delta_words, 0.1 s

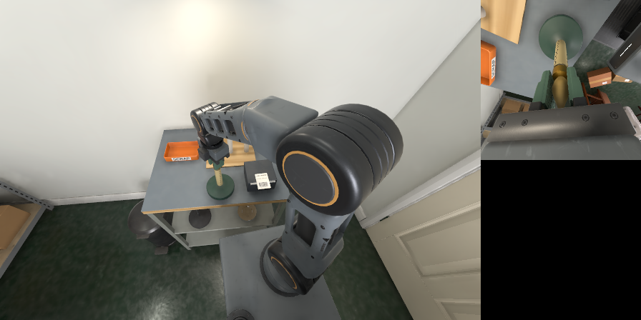R -85 472 366, 0 100 0, 68 0 -73, 22. Base. Camera 652, 0 78 62, 100 0 0

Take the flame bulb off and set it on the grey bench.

R right 1 up 1 tipnear 1 ccw 27 close 9 B500500500
